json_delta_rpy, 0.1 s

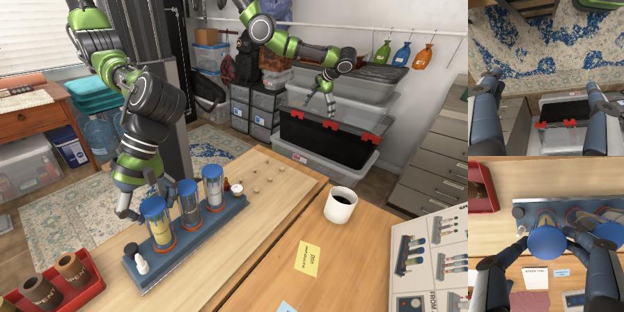R 659 -228 1018, 0 1 -100, -28 96 1, 47, tips 0 -32 144, 12 32 146, -12 32 146. L 442 593 970, 0 0 -100, -100 0 0, 126, tips 0 75 145, 12 -74 147, -12 -74 147. Base. Camera 1014 -248 1383, -68 44 -59, 55 84 -1

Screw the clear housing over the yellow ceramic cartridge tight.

{"right": {"rotation": {"roll": 0.0, "pitch": 0.1, "yaw": -10.7}, "grip": 0.26, "thumb": {"thumb_x": 0.0, "thumb_y": -1.1, "thumb_z": 1.1}, "index": {"index_x": 0.0, "index_y": 1.0, "index_z": 0.1}, "middle": {"middle_x": 0.0, "middle_y": 1.0, "middle_z": 0.1}}}
